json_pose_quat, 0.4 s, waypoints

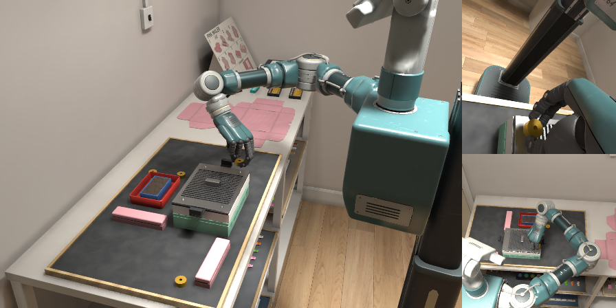R 436 -152 134, 0 -1 -100, -95 30 0, 18, tips 15 30 124, 24 63 126, 7 63 125, -10 42 56, -22 42 51. Base. Camera 20 855 743, 35 -81 -48, -91 -41 2
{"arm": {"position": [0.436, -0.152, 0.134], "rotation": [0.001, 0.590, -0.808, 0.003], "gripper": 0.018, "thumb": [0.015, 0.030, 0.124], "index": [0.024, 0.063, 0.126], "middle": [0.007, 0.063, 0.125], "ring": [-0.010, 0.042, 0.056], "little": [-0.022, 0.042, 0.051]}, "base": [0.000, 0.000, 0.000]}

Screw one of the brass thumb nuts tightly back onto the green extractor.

{"arm": {"position": [0.432, -0.150, 0.126], "rotation": [0.003, 0.601, -0.799, 0.000], "gripper": 0.003, "thumb": [0.017, 0.047, 0.119], "index": [0.022, 0.054, 0.123], "middle": [0.006, 0.055, 0.122], "ring": [-0.010, 0.043, 0.056], "little": [-0.021, 0.041, 0.052]}}
